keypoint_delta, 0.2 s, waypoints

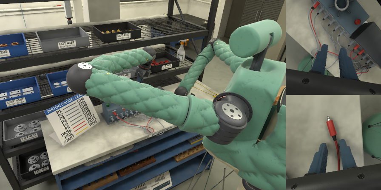R 334 940 1210, 27 94 19, 59 0 -81, 25. L -6 646 1123, -23 97 11, 45 0 90, 23. Camera 957, 2 55 84, 100 -3 0

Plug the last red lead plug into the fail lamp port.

R514501505497499504500499506 L500500500
